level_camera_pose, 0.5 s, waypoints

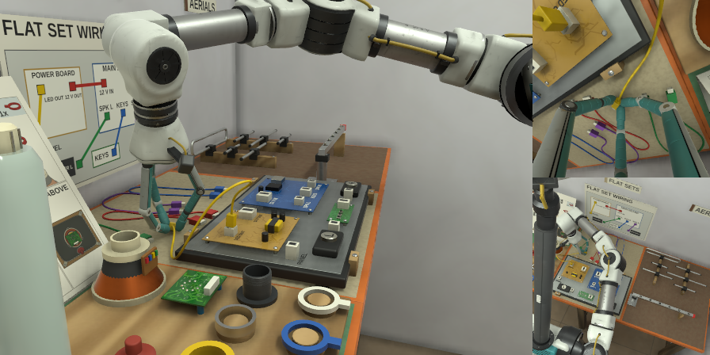R -165 283 661, -6 94 33, -99 -1 -15, 7, tips 0 -17 203, 6 2 199, -6 2 199. Base. Camera 1042, 0 29 96, 100 -1 0
R459571415494594533401499485007t500500500i500500500m500500500 B500500500

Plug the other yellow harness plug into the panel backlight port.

R466550412479593530405473517000t500516495i496487496m503488497
